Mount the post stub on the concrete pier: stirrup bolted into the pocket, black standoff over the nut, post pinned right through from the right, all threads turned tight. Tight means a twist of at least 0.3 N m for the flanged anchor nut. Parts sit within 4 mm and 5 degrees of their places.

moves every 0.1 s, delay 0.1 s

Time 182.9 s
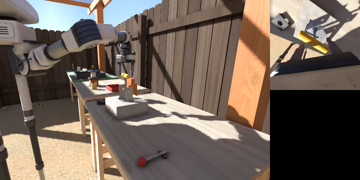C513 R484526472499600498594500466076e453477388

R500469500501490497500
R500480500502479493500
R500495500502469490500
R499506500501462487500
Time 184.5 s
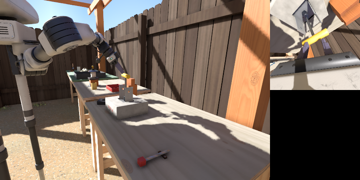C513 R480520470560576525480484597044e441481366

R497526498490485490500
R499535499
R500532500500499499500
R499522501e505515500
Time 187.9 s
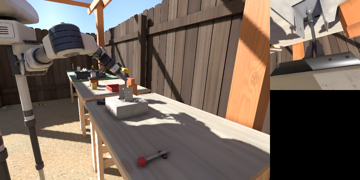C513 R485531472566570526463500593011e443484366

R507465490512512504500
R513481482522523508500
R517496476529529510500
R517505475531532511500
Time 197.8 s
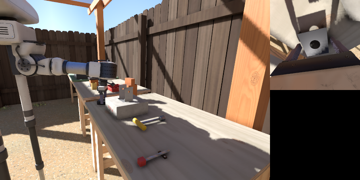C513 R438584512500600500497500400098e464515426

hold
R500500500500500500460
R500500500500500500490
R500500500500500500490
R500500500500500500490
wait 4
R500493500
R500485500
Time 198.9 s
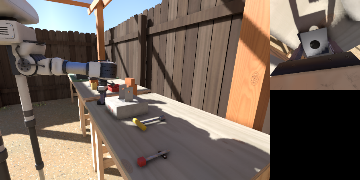C513 R438584512500600500497500400080e464515426

R500472500
R500461500
R502454500500501499500
R503452498500502500500
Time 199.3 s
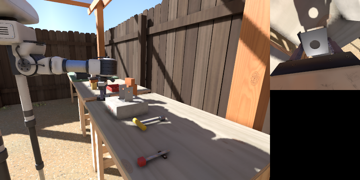C513 R438573512500600500497500400080e464510425

R506453494500504500500
R511454491500506500500e499481488
R517457485500510500500
R523461479500515500500
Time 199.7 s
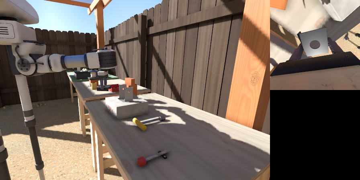C513 R440554509501600500491500400080e464500422

R532466471500522500500
R540471464500527500500
R546479458499530500500
R549485456499531500500e490495460
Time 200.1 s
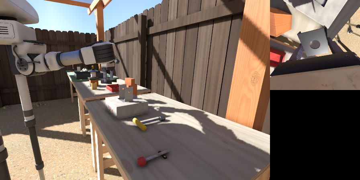C513 R453539498501600500462501407080e462493409

R549489456499532499500
R547491457500531499500
R541494461500527499500
R534497469500522500500
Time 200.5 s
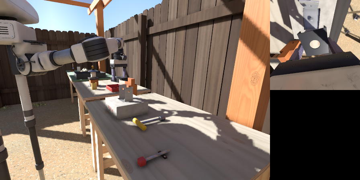C513 R475534480501600500425500434080e458490393

R521504482499514500500
R509510493
R501508499500501499500
hold
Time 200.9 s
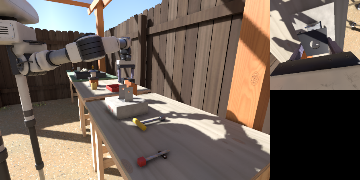C513 R485535472500600499412500452080e456490387

hold
R500500500
R500500500
hold
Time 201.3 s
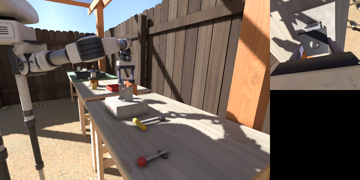C513 R485536472501600499412501452080e456491387

R499501500
R498506501
R498513501500500501500
R498520500
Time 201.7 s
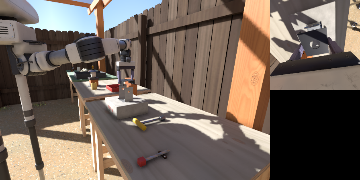C513 R484537472501600499412501452080e456491387

R498527500500500502500
R499532500499500503500
R499535500498500503500e504522503
R500536500498500503500e503522502
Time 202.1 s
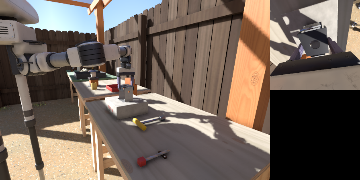C513 R484549472498600499412498452080e457497387

R500530500
R500521500499500501500
R499512500500500501500
R500507500
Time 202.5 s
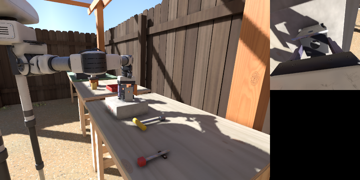C513 R484561472495600496412494453080e458504388

R501504500
R502502501
R502502501
R501503500500500499500
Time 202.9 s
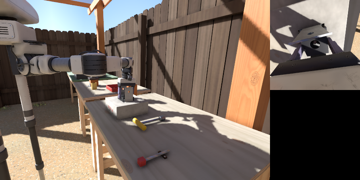C513 R484564472494600497412494453080e458506388

R499503500501500497500
R499503499502500495500
R498503499502500495500
hold
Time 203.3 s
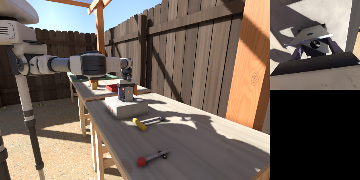C513 R484565472499600499412498452080e458506387

hold
hold
R500499500500500500500
hold
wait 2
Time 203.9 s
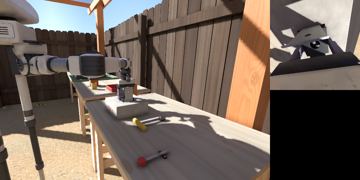C513 R484566472500600500412500453080e457506385

R500500500500500500516
hold
hold
hold
hold
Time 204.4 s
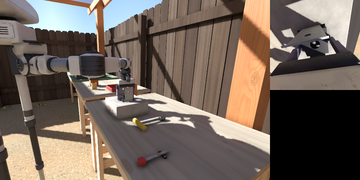C513 R484566472500600500412500453096e457506385

hold
R500498500
R500494500
R500486500500500499500
R500475501
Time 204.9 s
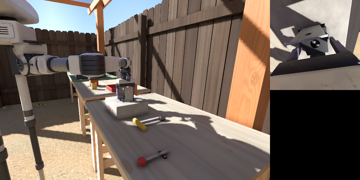C513 R484564472500600500412500453096e457506385

R501465504
R502460509500499500500
R502461517500498500466
R504464527500498500500
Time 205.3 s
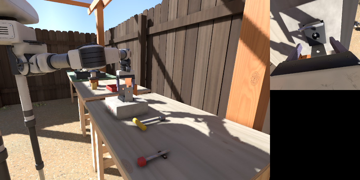C513 R484549475501600500412501452096e457499387

R505470538499497501500
R506479550500496500500
R507487559500495500500
R508492561500495499500
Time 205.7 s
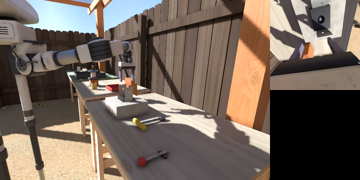C513 R485538492500600500415500447074e461491403

R508494561500495499500
R508495561501495499500
R507495558501495499500
R507496549500496499500
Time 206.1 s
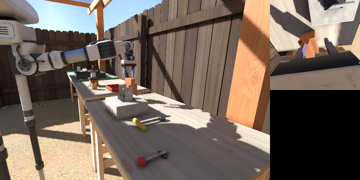C513 R488535518500600500419500441062e462489430

R506498538500497499500
R504503523
R502505511
hold
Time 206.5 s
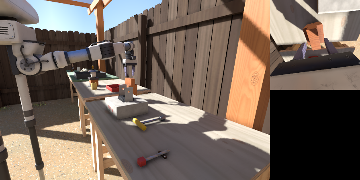C513 R489535532500600499421500438062e458489448

hold
hold
R500505501
R500511501
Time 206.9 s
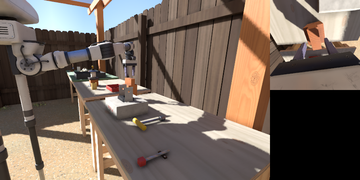C513 R489535533501600500421500438062e458490449

R499518501
R499522500
R500524500e503517496
R500525500e503516498
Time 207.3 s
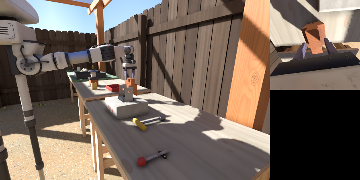C513 R488543533501600500421501438062e458493448

R500521500
R500514500
R500507500501500500500
hold
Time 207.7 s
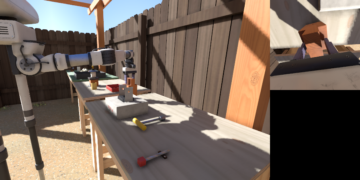C513 R488551533501600500421500438062e459498448

hold
R500500500500500500460
R500500500500500500460
R500500500500500500460
hold
R500500500500500500460
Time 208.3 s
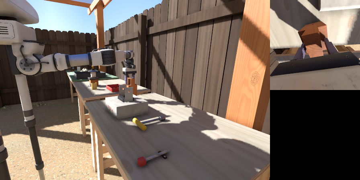C513 R488551533501600500421501438059e460499447

R500500500500500500460
R500500500500500500490
R500500500500500500490
R500500500500500500490
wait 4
R500493500
R500485500
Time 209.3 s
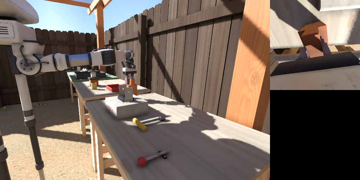C513 R488551533501600500421501438038e460499447

R500469500
R500455500
R500448500
R500449499
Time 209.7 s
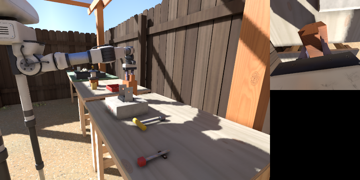C513 R489540533500600500421500438038e459493448

R499450495
R499451489500501499500
R498453481500502500500
R498457472500502500500
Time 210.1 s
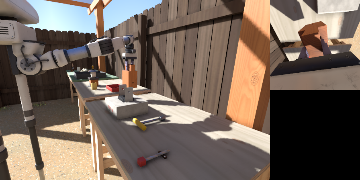C513 R488520531500600500421501439038e456483449

R496463460500503500500
R494469447500504500500
R493477437500505500500e503492438
R492485433500505500500
